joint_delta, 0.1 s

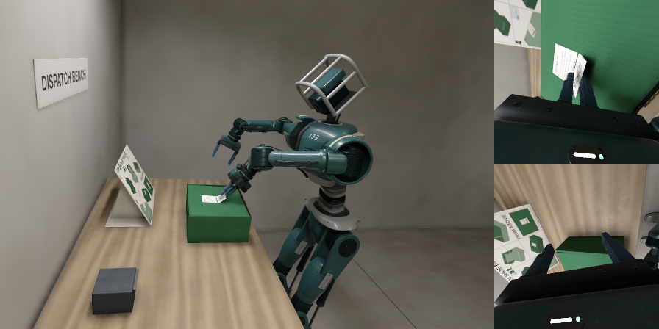R joints 122 99 -122 121 -105 71 -64, 396 -442 237, 41 -1 -91, -91 2 -41, 90. L joints 85 -17 -112 88 45 -85 25, 417 -158 148, 68 -2 -74, -74 2 -68, 13. Torso joints 448. Base. Camera 677 1237 733, -24 -93 -29, -97 21 10

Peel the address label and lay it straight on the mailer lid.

L504503513512514491497500
